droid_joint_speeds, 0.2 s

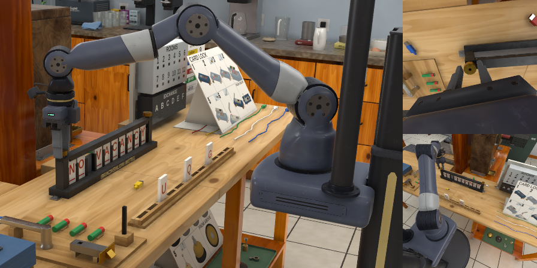R joints -31 63 39 0 78 -162, 606 323 919, 0 0 -100, 21 -98 0, 35. Torso joints 498. Base. Camera -239 1512 1389, 36 -89 -28, -92 -38 5

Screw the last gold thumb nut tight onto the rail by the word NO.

[0.02, -0.01, 0.01, 0.04, -0.01, -0.21, 0.68, 0.000, 0.000, 0.000, 0.00]
